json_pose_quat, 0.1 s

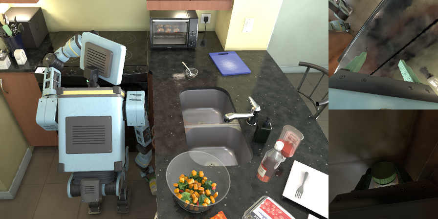R 172 -336 40, -13 -41 -90, 28 -89 36, 64. L 491 8 957, 16 -1 -99, 84 53 13, 92. Camera -1004 -331 1865, 75 -6 -66, -5 -100 2
{"right": {"position": [0.172, -0.336, 0.040], "rotation": [0.199, 0.968, 0.124, -0.090], "gripper": 0.064}, "left": {"position": [0.491, 0.008, 0.957], "rotation": [0.073, 0.482, 0.872, 0.037], "gripper": 0.092}}

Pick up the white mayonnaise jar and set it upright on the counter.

{"right": {"position": [0.184, -0.328, 0.040], "rotation": [0.183, 0.971, 0.124, -0.094], "gripper": 0.058}}
